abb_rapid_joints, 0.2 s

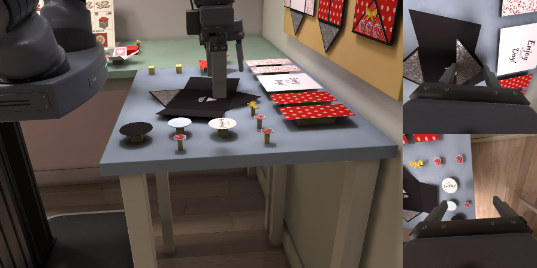R joints 16 26 2 100 -26 52 1, 449 -344 141, 0 0 -100, 0 -100 0, 110. L joints -46 61 -32 89 14 36 93, 508 -14 70, 14 -4 -99, 96 -22 14, 63. Torso joints 534. Camera 399 -920 313, 3 90 -43, 100 -6 -4
T_ROB_R: MoveAbsJ [16.4,25.7,1.6,99.6,-25.7,52.2,0.6], vmax, fine, tool0;
T_ROB_R: g_MoveTo 110.0;
T_ROB_L: MoveAbsJ [-46.0,60.7,-31.6,89.1,13.6,36.5,93.3], vmax, fine, tool0;
T_ROB_L: g_MoveTo 63.3;
Set_torso [533.9];

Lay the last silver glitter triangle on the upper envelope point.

T_ROB_L: MoveAbsJ [-47.0,65.9,-30.9,80.2,13.5,39.4,94.9], vmax, fine, tool0;
T_ROB_L: g_MoveTo 59.0;
